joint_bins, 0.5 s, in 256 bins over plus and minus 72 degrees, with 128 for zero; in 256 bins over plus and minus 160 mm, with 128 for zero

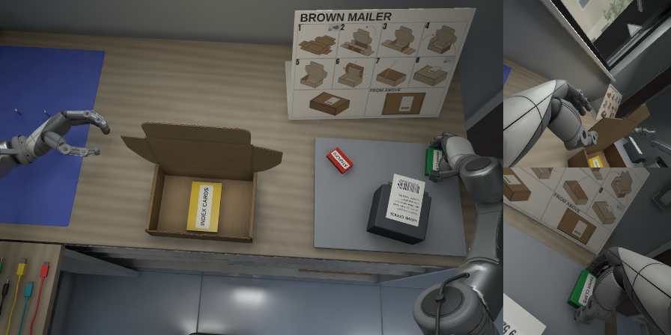R joints 55 44 -119 10 3 30 129, 771 -579 887, 1 0 -100, 99 -12 1, 74, tips 11 6 134, 24 96 136, 7 97 135, -11 95 131. L joints 32 36 -8 66 117 -62 6, 715 247 1051, -16 -98 -14, -99 16 0, 42, tips 14 -22 134, 25 -80 135, 6 -80 135, -11 -80 131. Torso joints 872. Base. Camera 378 -117 1882, 33 2 -94, 6 -100 0

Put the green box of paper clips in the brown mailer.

128 128 126 129 130 128 128 137 128 143 126 128 122 128 128 130 128 128 128 128 128 128 128 128 128 128 128 102 128 128 128 128 128 128 128 128 128 128 128 128 128 128 128 128
